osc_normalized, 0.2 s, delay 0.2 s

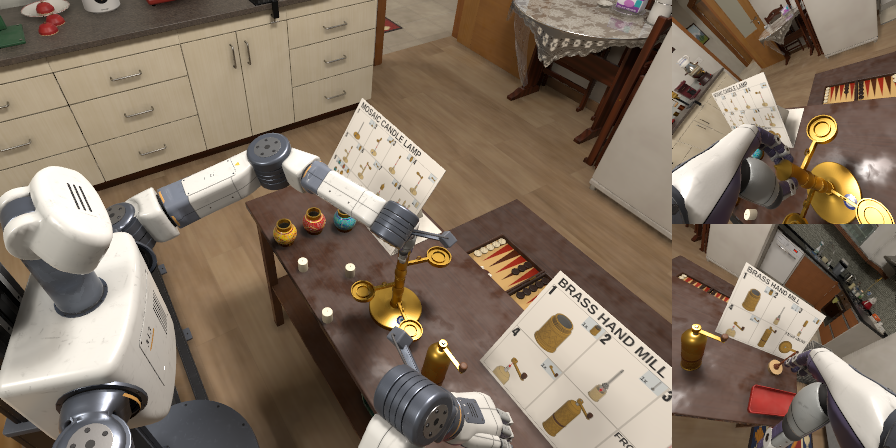R 600 -291 311, 0 0 -100, 100 0 0, 96, tips 15 -12 123, 21 106 124, 4 106 125, -13 107 122, -28 104 102. L 660 130 235, 1 0 -100, -51 -86 -1, 18, tips 16 -30 124, 24 -63 125, 6 -63 125, -9 -40 57, -21 -41 52. Base. Camera 360 -503 1044, 15 68 -72, 98 -21 0

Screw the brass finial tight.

[0.000, 0.000, 0.000, 0.000, 0.000, 0.000, -1.00, 0.000, 0.000, 0.000, 0.000, 0.000, 0.000, 0.000, 0.000, 0.000, 0.000, 0.000, 0.000, 0.000, 0.000, 0.000, 0.000, -0.001, -0.003, 0.006, -0.005, -0.601, 0.93, 0.000, 0.000, 0.000, 0.000, 0.000, 0.000, 0.000, 0.000, 0.000, 0.000, 0.000, 0.000, 0.000, 0.000, 0.000, 0.000, 0.000, 0.000]
